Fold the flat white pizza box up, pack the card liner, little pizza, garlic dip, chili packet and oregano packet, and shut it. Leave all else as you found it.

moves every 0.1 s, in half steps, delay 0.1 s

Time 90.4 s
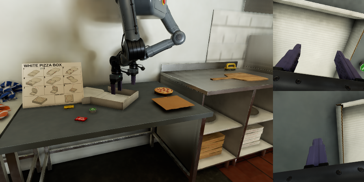C518 R494593580500600500462500407000e573501580 L466593529500600500462500407080e494513453

B559506500
B554506501
L502500499 B546505501
B537504500
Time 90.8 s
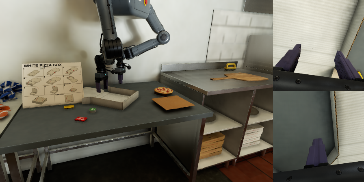C518 R465593589500600500462500407000e547501587 L437593538500600500462500407080e468513460

B527503500
B515502500
hold
hold
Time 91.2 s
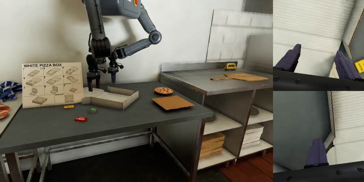C518 R452593592500600500462500407000e534501591 L424593541500600500462500407080e456513463

hold
hold
hold
hold
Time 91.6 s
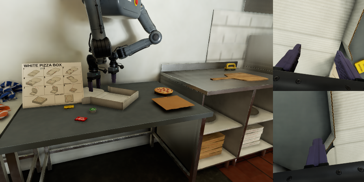C518 R453593592500600500462500407000e535501591 L425593541500600500462500407080e456513463

R493524504 L495548503
R485548506 L488590504
R484558508 L497580504
R488554504 L501550502
